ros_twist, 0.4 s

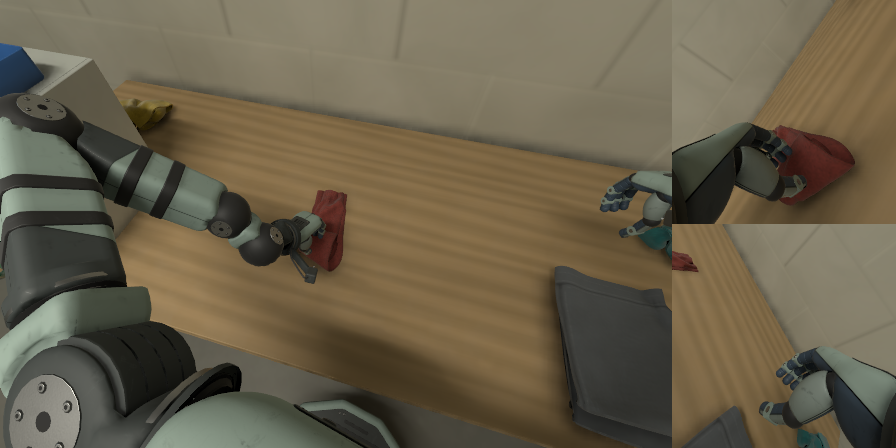R 574 -235 253, -1 0 -100, 90 43 -1, 36, tips 13 15 104, 18 63 106, 3 63 105, -11 64 102. L 430 237 63, 16 -1 -99, -99 4 -16, 29, tips 12 -19 105, 17 -60 105, 3 -60 105, -10 -60 102. Base. Head 26 54. Camera 119 33 651, 52 25 -82, 43 -90 0

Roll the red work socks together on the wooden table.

right_twist: {linear: {x: 0.001, y: 0.000, z: -0.001}, angular: {x: 0.00, y: 0.00, z: 0.00}}
right_gripper: {position: 0.036}
right_thumb: {thumb_x: 0.000, thumb_y: 0.000, thumb_z: 0.000}
right_index: {index_x: 0.000, index_y: 0.000, index_z: 0.000}
right_middle: {middle_x: 0.000, middle_y: 0.000, middle_z: 0.000}
right_ring: {ring_x: 0.000, ring_y: 0.000, ring_z: 0.000}
left_twist: {linear: {x: -0.006, y: 0.000, z: -0.056}, angular: {x: 0.00, y: -0.04, z: -0.09}}
left_gripper: {position: 0.029}
left_thumb: {thumb_x: 0.000, thumb_y: 0.000, thumb_z: 0.000}
left_index: {index_x: 0.000, index_y: 0.000, index_z: 0.000}
left_middle: {middle_x: 0.000, middle_y: 0.000, middle_z: 0.000}
left_ring: {ring_x: 0.000, ring_y: 0.000, ring_z: 0.000}
cmd_vel: {linear: {x: 0.000, y: 0.000}, angular: {z: 0.000}}
head: {pan: 0.00, tilt: 0.00}
